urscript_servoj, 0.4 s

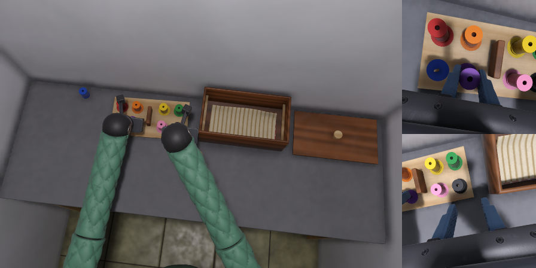R joints 13 4 -26 102 -2 -92 30, 732 -51 138, 37 -3 -93, -8 -100 0, 44. L joints 13 3 -13 89 4 -76 4, 807 135 53, 41 -7 -91, -17 -99 0, 29. Torso joints 938. Camera 363 -103 1288, 30 -1 -95, -2 -100 1
servoj([0.2208, 0.0696, -0.4499, 1.7784, -0.0417, -1.6099, 0.5293]) # right
rq_move(154) # right
servoj([0.2312, 0.0496, -0.2329, 1.5459, 0.0680, -1.3203, 0.0677]) # left
rq_move(187) # left
set_torso([0.938])

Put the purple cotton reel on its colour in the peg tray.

servoj([0.2290, 0.0487, -0.2342, 1.5302, 0.0666, -1.3023, 0.0679]) # left
rq_move(194) # left
